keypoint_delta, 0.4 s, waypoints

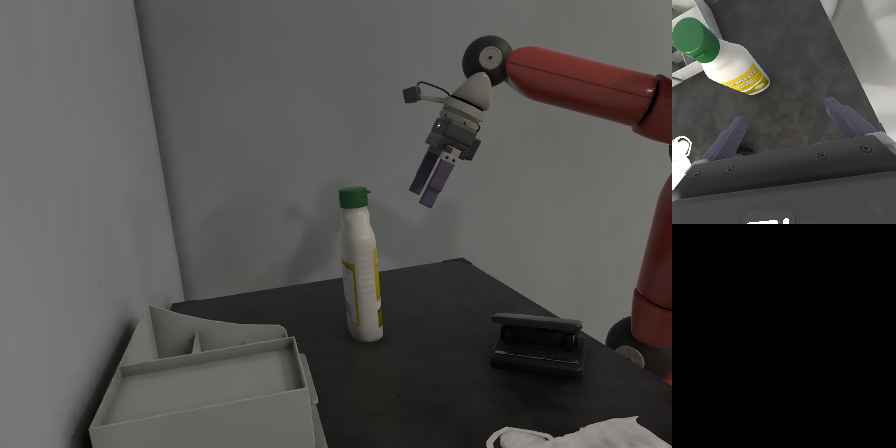R 127 151 833, -50 87 0, 1 0 100, 110. Camera 348, -2 22 97, 100 10 0

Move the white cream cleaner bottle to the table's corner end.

R469564446454429463400428458
